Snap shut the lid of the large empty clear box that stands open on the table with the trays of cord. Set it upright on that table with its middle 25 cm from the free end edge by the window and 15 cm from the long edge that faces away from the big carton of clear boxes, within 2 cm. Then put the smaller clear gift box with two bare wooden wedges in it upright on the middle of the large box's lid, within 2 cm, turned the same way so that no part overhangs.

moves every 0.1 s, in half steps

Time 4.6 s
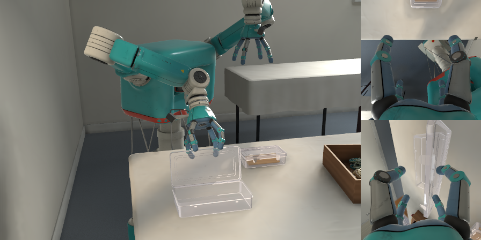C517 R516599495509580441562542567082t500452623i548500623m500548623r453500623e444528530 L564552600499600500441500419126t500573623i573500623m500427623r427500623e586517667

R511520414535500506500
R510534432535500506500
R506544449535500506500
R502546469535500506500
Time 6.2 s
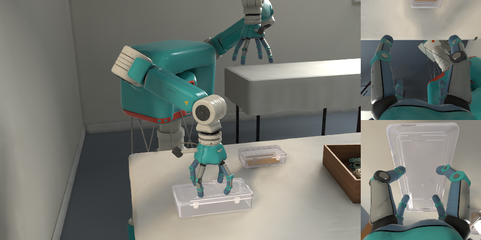C517 R518619483501600500559499580081t500452623i547500623m500547623r453500623e464542526 L564552600499600500441500419126t500573623i573500623m500427623r427500623e585517667

R497484506
R497476506
R497474508
hold
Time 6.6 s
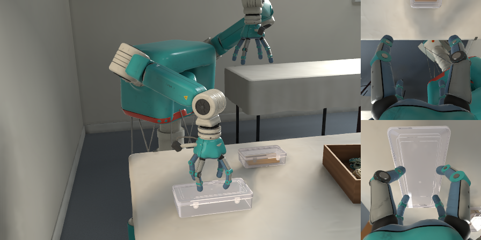C517 R518615484500600500559500581082t500452623i548500623m500548623r452500623e462540526 L564552600499600500441500419126t500573623i573500623m500427623r427500623e585517667

hold
hold
Rt500497500i503500500m500503500r497500500
Rt500481500i519500500m500519500r481500500
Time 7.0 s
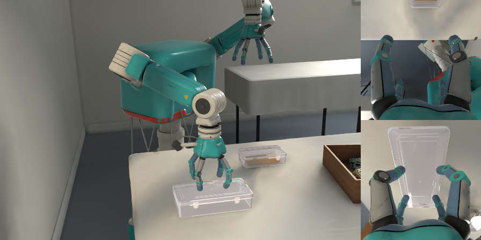C517 R518615484500600500559500581085t500450623i549500623m500549623r451500623e462540526 L564552600499600500441500419126t500573623i573500623m500427623r427500623e585517667

Rt500460491i540500491m500540491r460500491
Rt500452480i547500482m500547482r453500482
Rt500463477i539500476m500539476r461500476
Rt500480483i522500481m500522481r478500481
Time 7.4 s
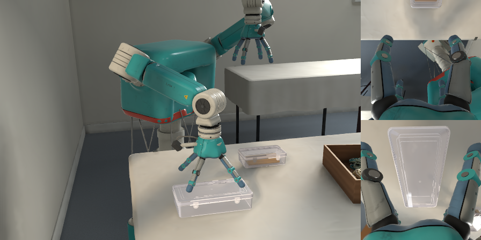C517 R518615484500600500559500581126t500399604i599500606m500599606r401500606e462540526 L564552600499600500441500419126t500573623i573500623m500427623r427500623e585517667

hold
hold
hold
R500508500t500506505i496500504m500495505r505500505
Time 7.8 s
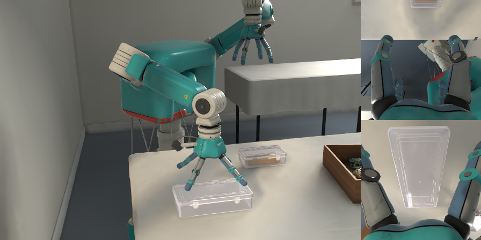C517 R518615484500600500559500581126t500396600i602500603m500602602r398500602e462540526 L564552600499600500441500419126t500573623i573500623m500427623r427500623e585517667

R502520500500498500500t500511510i492500507m500491508r509500508e514504500
R504530499t500509507i493500506m500492506r508500506e516514498
R506534499500498500500t500501499i497500502m500497502e516520498
R502532500m500501498r499500498
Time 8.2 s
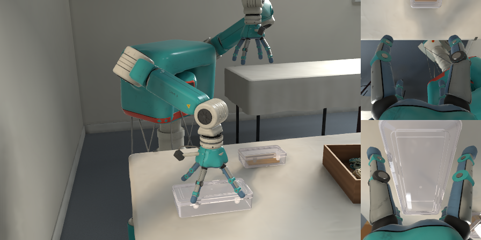C517 R519623484500600501558500581126t500409613i591500613m500591613r409500613e465543526 L564552600499600500441500419126t500573623i573500623m500427623r427500623e586517667

R502520500i506500494m500507494r493500494
R500508500t500494495i507500494m500507494r493500494
Ri512500488m500511489r489500489
Rt500502501i501500498m500499500r501500500
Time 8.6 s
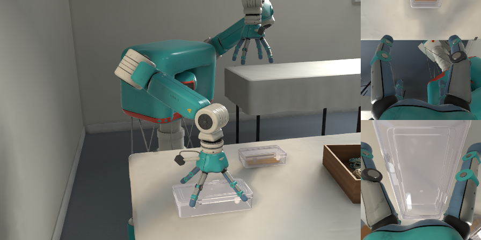C517 R519625483500600500558500581126t500403607i597500608m500598607r402500607e466545526 L564552600499600500441500419126t500573623i573500623m500427623r427500623e586517667

Rt500508505i496500502m500496502r503500502
Rt500509506i496500502m500496502r504500502
Rt500508506i500500499m500500499r500500499
Rt500511508i509500491m500513487r498500497
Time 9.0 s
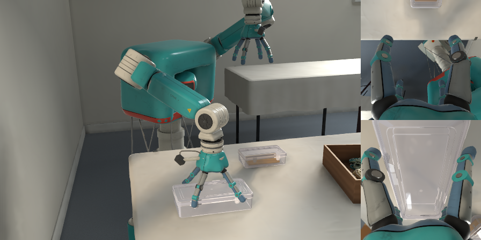C517 R519625484500600500558500581126t500413614i591500613m500591613r409500613e466545526 L564552600499600500441500419126t500573623i573500623m500427623r427500623e586517667

Rt500512508i514500486m500514486
Rt500512507r486500486
Rt500504502i503500497m500500501r493500494
Rt500509503i491500508m500489510r504500503
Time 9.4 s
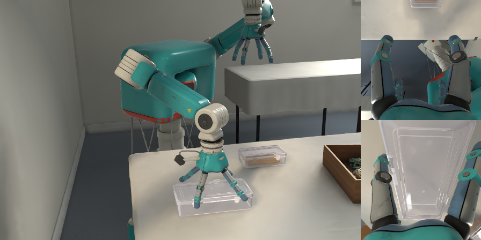C517 R519625483500600500558500581126t500424621i599500606m500600605r403500608e466545526 L564552600499600500441500419126t500573623i573500623m500427623r427500623e586517667

Rt500517504i482500514m500480516r517500512
Rt500517504i482500512m500481513r518500512
Rt500515504r515500509
R500502498498500500500t500515504m500491506r509500505
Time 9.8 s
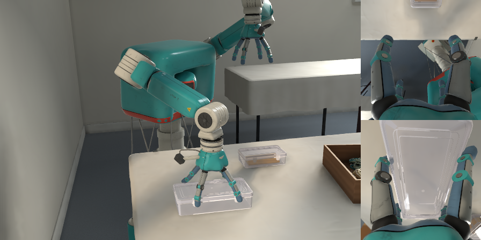C517 R519624484500600501558499582126t500428622i591500613m500589615r418500619e466545526 L564552600499600500441500419126t500573623i573500623m500427623r427500623e586517667

Rt500516504i488500508
Rm500493505
hold
R500502500i489499507m500494504r507499504
R500486500t500516504i489499508r507499504
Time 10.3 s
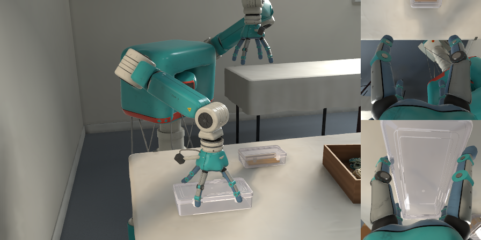C517 R519624484499600501558499582126t500429623i591500613m500589615r418500619e466545526 L564552600499600500441500419126t500573623i573500623m500427623r427500623e586517667

R500472500i489499507m501494504r507499504
R500466500i490498506m501495503r507498503
R500468500t500515503i480500508m500480508r515500504
R500478500t500509502i484500505m500482506r513500503
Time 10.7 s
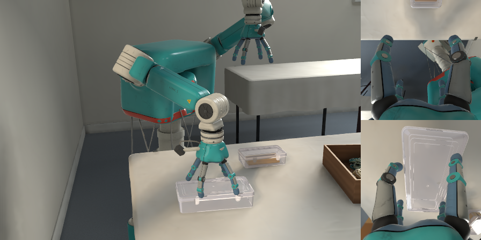C517 R519617483500600500558500582113t500447627i572500624m500574624r431500624e464542526 L564552600499600500441500419126t500573623i573500623m500427623r427500623e586517667

Rt500512500i472500504m500470505r524500503
Rt500479496i501500498m500500499r496500499
Rt500478495i508500497
Rt500481496m500512497
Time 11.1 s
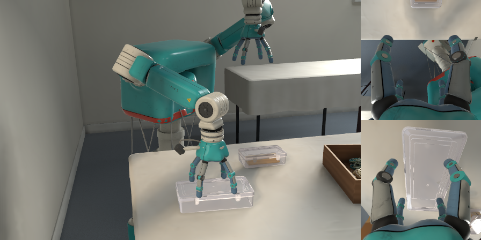C517 R519617484499600500558500582120t500433624i567500624m500567625r433500625e464541526 L564552600499600500441500419126t500573623i573500623m500427623r427500623e585517667

Rr495500498
R501494506500502500500t500492497i509500497m500509496r491500496
R504490514500506500500t500484492i516500492m500516492r484500491
R505486520500508498500t500478486i523500486m500524486r477500486
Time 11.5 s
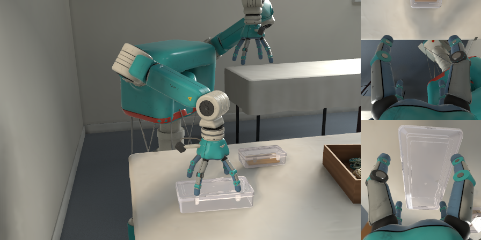C517 R520616485500600500560500580126t500419619i579500619m500579619r421500619e464541526 L564552600499600500441500419126t500573623i573500623m500427623r427500623e586517667

R505486520500508498500t500481486i520500487m500521487r480500487
R504490514500508500500
R503494508
hold
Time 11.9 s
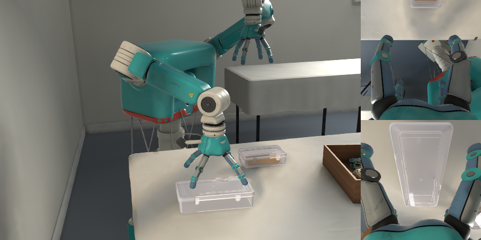C517 R521615488500600500563500577126t500405607i595500608m500596608r405500608e463539526 L564552600499600500441500419126t500573623i573500623m500427623r427500623e586517667

Ri501500499
Rr499500499
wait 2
R498508500
R498520500
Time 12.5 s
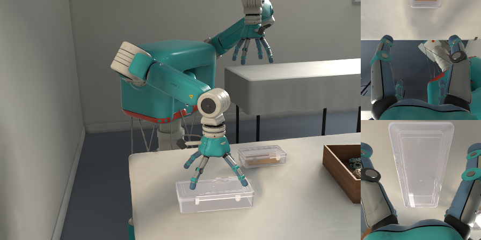C517 R521616488500600500563500577126t500404607i595500609m500596608r405500608e463539526 L564552600499600500441500419126t500573623i573500623m500427623r427500623e586517667

R498532500
R498536500
R498530502
R498520502
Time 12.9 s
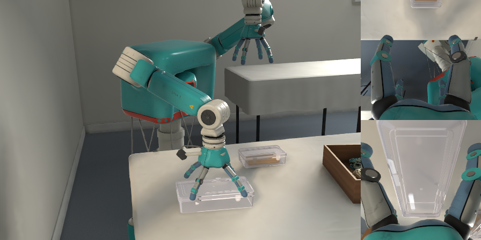C517 R521624488500600500563500577126t500404607i595500609m500596608r405500608e464543526 L564552600499600500441500419126t500573623i573500623m500427623r427500623e586517667

R498508502
hold
hold
Rt500509507i491500506m500493505r509500506
Rt500512510i487500509m500489508r513500509
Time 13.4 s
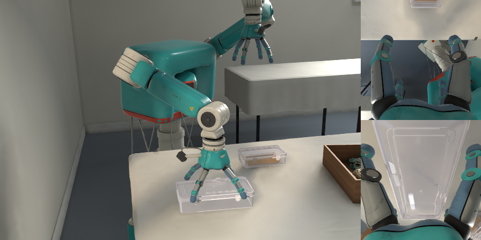C517 R521625488500600500563500577126t500409610i591500611m500593610r408500611e464544525 L564552600499600500441500419126t500573623i573500623m500427623r427500623e586517667

Rt500512509i488500508m500489507r512500508
Rt500512508i490500507m500491506r510500507
Rt500512508i499500501m500491506r501500501
Rt500502501i493500503m500493504r506500503
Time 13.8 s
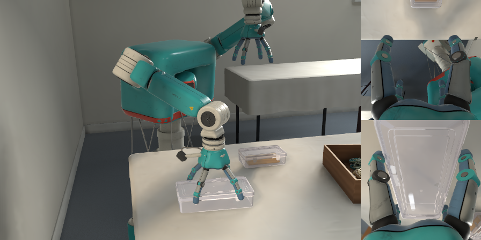C517 R521624488500600500563500577126t500418618i585500616m500585616r415500616e464544525 L564552600499600500441500419126t500573623i573500623m500427623r427500623e586517667

Rt500508503i480500508m500481508r519500508
Rt500517506i467500511m500469510r531500510
Rt500520507i466500510m500467510r534500510
Rm500469509
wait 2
R498486500
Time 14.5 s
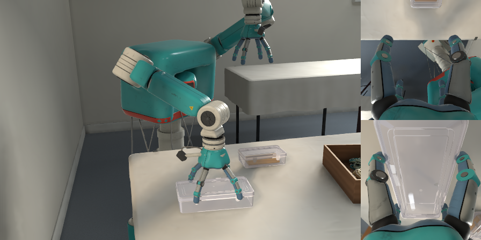C517 R521624488500600500563500577126t500420618i581500618m500581618r419500618e464544526 L564552600499600500441500419126t500573623i573500623m500427623r427500623e586517667

R500470500
R500462500e497478504
R498464502
R498476502
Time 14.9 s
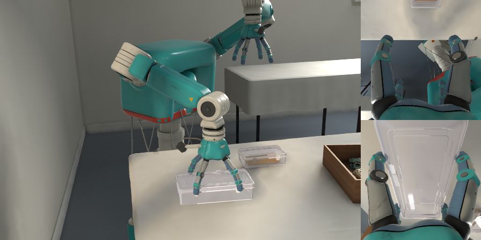C517 R521617488500600500563500577126t500420618i581500618m500581618r419500618e463540526 L564552600499600500441500419126t500573623i573500623m500427623r427500623e586516667

hold
hold
hold
R497496521
R495496543i468499509m500471508r532499509
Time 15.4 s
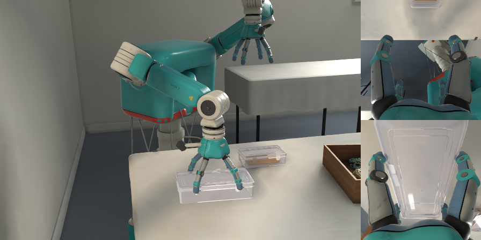C517 R520617489500600500563500577126t500420618i581500618m500581618r419500618e462539526 L564552600499600500441500419126t500573623i573500623m500427623r427500623e586517667

R495496573
R492494598i467499509r533499509
R492494610i467499509r533499509
R492494612i467499509r532499509e475476507
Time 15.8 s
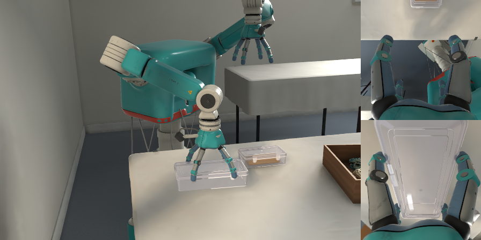C517 R519617508500600499563501577126t500420618i581500618m500581618r419500618e455534527 L564552600499600500441500419126t500573623i573500623m500427623r427500623e586516667

R492496612i467499509m500472509r532499509e485476508
R492496612502500500500i467498509r532498509e493480507
R492494612i467498509r533498509
R492494610i467498509r533498509
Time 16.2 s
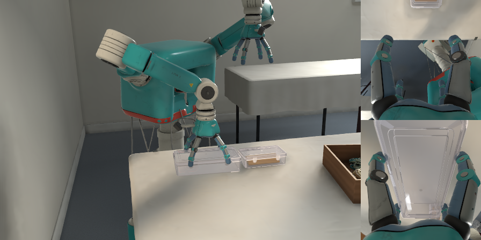C517 R518616529500600499563500577126t500420618i581500618m500581618r419500618e453530529 L564552600499600500441500419126t500573623i573500623m500427623r427500623e585517667

R492494608i467498509r533498509
R491496604i467498509r532498509
R493502588i467498509r533498509
R494510567i467498509r533498509
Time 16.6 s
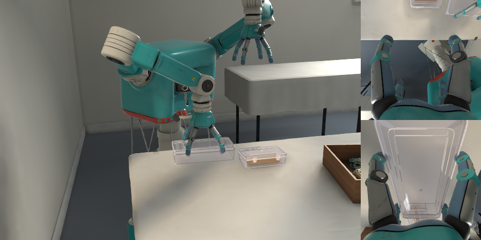C517 R516616552500600500563500577126t500420618i581500618m500581618r419500618e457528529 L564552600499600500441500419126t500573623i573500623m500427623r427500623e585517667

R497524539i467498509r533498509e532506500
R498534516i467498509r533498509e528512498
R497530504i467498509r533498509e518514498
R498520500i467498509r533498509e508510497
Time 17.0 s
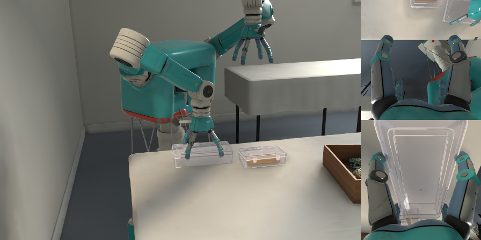C517 R516623559500600500563500577126t500420618i581500618m500581618r419500618e463530529 L564552600499600500441500419126t500573623i573500623m500427623r427500623e586517667

R498508500i467498509r533498509
Ri467497509r533497509
Ri467497509r533497509
Ri467497509r533497509
Rt500514505i475498508m500480507r524498508
Rt500505502i492499504m500493503r508499504
Rt500499500i501500500m500501500r499500500
Rt500498499i502500499m500502499r498500499
Rt500497498i502500498m500502498r498500498
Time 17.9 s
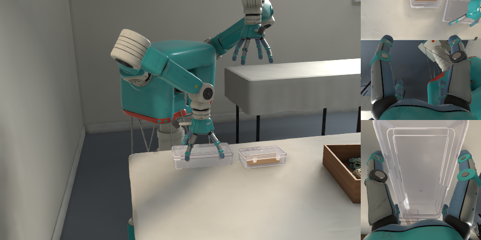C517 R516624559500600500563500577126t500417617i584500616m500584616r416500616e463531529 L564552600499600500441500419126t500573623i573500623m500427623r427500623e585517667

Rt500497497i503500497m500503497r497500497
Rt500491493i508500494m500509494r492500494
Rt500490492i510500493m500510493r490500493
Rt500494496i505500497m500506497r494500497
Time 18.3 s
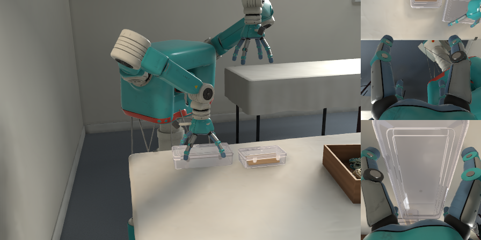C517 R516625559500600500563500577126t500409611i590500612m500591611r410500612e463531529 L564552600499600500441500419126t500573623i573500623m500427623r427500623e585517667

Rt500499499m500501499r498500499
Rt500501501m500499500
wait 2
Rm500502499
hold
R500496500
R500480500
R502460500t500504503i496500503m500496503r504500502
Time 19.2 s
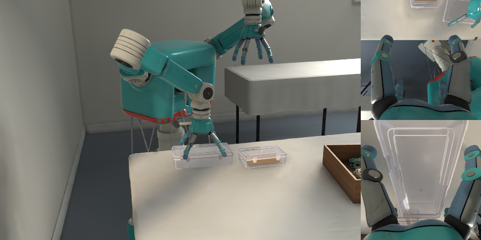C517 R516624559500600500563500577126t500408610i592500611m500592610r408500611e462530529 L564552600499600500441500419126t500573623i573500623m500427623r427500623e585517667

R514444500t500512509i488500508m500488508r512500508
R534440498500498500500
R565460492t500503502i495500503m500495503r505500503
R591488486500496500500t500509504i485500506m500486506r515500507e576498512
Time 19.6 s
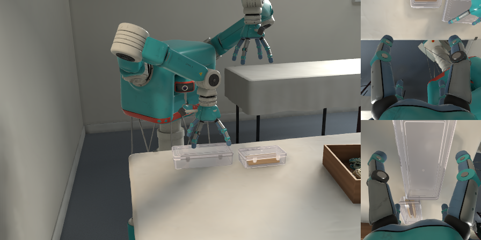C517 R524613558500600500563500578126t500418618i582500617m500582617r418500617e465526530 L564552600499600500441500419126t500573623i573500623m500427623r427500623e585517667

R603502487t500501500i498500501m500497501r502500501e587506515
R605504487500496498500t500509504i487500505m500487505r513500505e587514519
R603504487t500499500i504500499m500503499r497500499
R599504487498496498500t500498500m500504499r496500499
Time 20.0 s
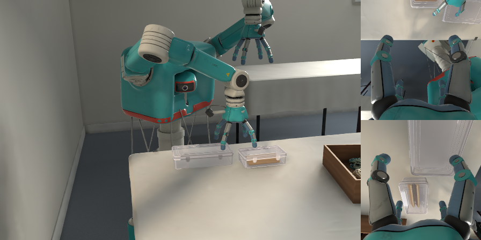C517 R547614555500600501560499580126t500424620i573500621m500573621r427500621e484529534 L564552600499600500441500419126t500573623i573500623m500427623r427500623e585517667

R591504488
R579502490
R558500493500498498500
R536498495
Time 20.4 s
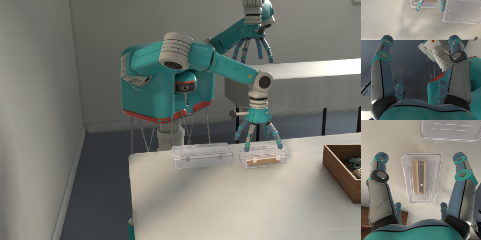C517 R564615553500600500559500581126t500420619i579500619m500579619r421500619e497535539 L564552600499600500441500419126t500573623i573500623m500427623r427500623e585517667

R516498498
R504498499
hold
hold
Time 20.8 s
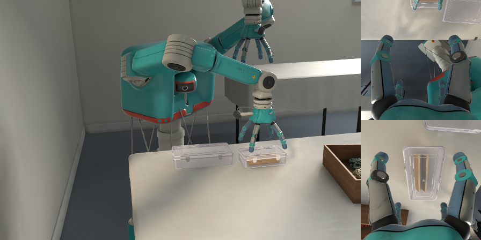C517 R566615553501600500559499581126t500420619i579500619m500579619r421500619e498536540 L564552600499600500441500419126t500573623i573500623m500427623r427500623e585517667

R501508508498500500500
R504520514e517506510
R503534512e517514508
R501540504e512522502
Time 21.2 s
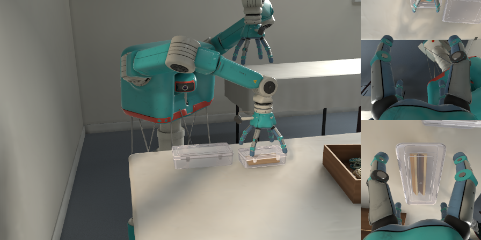C517 R567621555500600500559500581126t500420619i579500619m500579619r421500619e501538541 L564552600499600500441500419126t500573623i573500623m500427623r427500623e586516667

R498538500e510524501
R498526500500500500500
R498512502
hold
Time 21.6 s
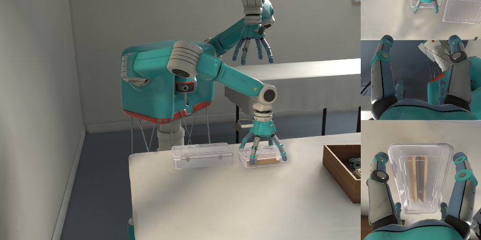C517 R567626555500600500559500581126t500420619i579500619m500579619r421500619e502541541 L564552600499600500441500419126t500573623i573500623m500427623r427500623e585517667

hold
Rt500507504i497500502m500497502r505500503
Rt500515504i489500504m500489504r513500504
Ri488500504m500489504r513500503
Ri490500502m500490502r511500501
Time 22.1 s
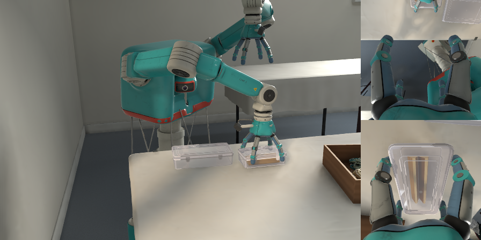C517 R567626555500600500559500581125t500433623i571500622m500572622r430500623e502541541 L564552600499600500441500419126t500573623i573500623m500427623r427500623e585517667

Rt500496499i494500501m500496501r501500500
Rt500496500i489500503m500488503r510500503
Rt500505503i479500505m500478505r521500505
Rt500515504i473500504m500472504r530500504
Rt500516504i476499504m500475504r528499504
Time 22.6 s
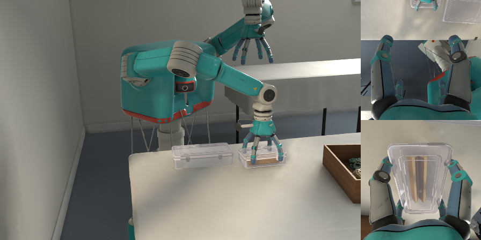C517 R567626555500600500559500581119t500432624i564500624m500565624r435500624e502541541 L564552600499600500441500419126t500573623i573500623m500427623r427500623e585517667

Ri477499503r527499503
Ri477498503m499476503r527498503
Ri477498503m499476503r527498503
Rt500512503i477497503m499476503r527497503
R498496500i477497503m499476503r527497503
R498482500t500513503i477496503m499476503r527496503
R500460500t500514503i477496503m499476503r527496503
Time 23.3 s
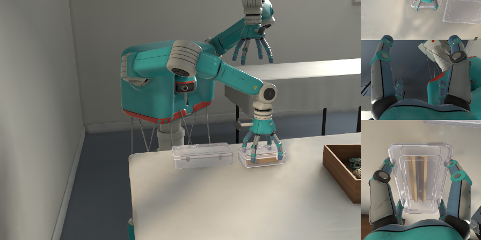C517 R567624555500600500559501581119t500432624i564500624m500565624r435500624e502541541 L564552600499600500441500419126t500573623i573500623m500427623r427500623e586517667

R500436502i477495503m498476503r527495503
R500426502i477495503m498476503r527495503
R500438500i477494503m498476503r527494503e490468503
R500458502i477494503m498476503r527494503e497474506
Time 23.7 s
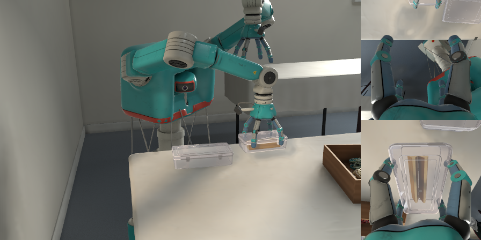C517 R567611555500600500559500581119t500432624i564500624m500565624r435500624e499534541 L564552600499600500441500419126t500573623i573500623m500427623r427500623e585517667

R498478502i477494503m498476503r527494503e501488504
R498490500i477494503m498477503r528494503
Rt499513503i478493502m498477503r528493502
Rt499513503i478493502m498477503r528493502
R496496502i478493502m498478503r528493502
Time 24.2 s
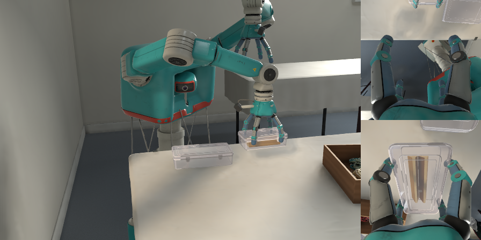C517 R567609555500600500559500581119t500432624i564500624m500565624r436500624e499532542 L564552600499600500441500419126t500573623i573500623m500427623r427500623e585517667

R480496505t499514503i478493503m498478503r527493502
R458496505t499514503i478492503m498478503r527493502
R428496507500502500500t499514503i478492503m498478503r527492502
R405494510502504500500t499514503i478492503m497478504r527492503
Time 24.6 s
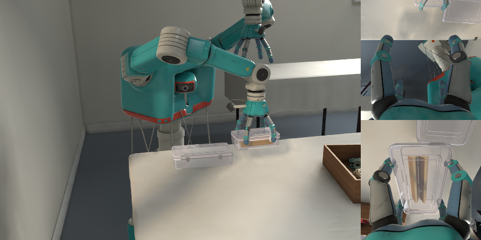C517 R561609555500600499559500581119t500433624i564500624m500565624r436500624e492530538 L564552600499600500441500419126t500573623i573500623m500427623r427500623e585517667

R393494512502504500500t499514503i478492503m497479504r528492503e418472472
R391494512500504502500t499514503i478492503m497479503r528492502
R391494514500504502500t499514503i478492503m497479503r528492502
R393494512502504500500t499514503i479491503m497479503r528491502
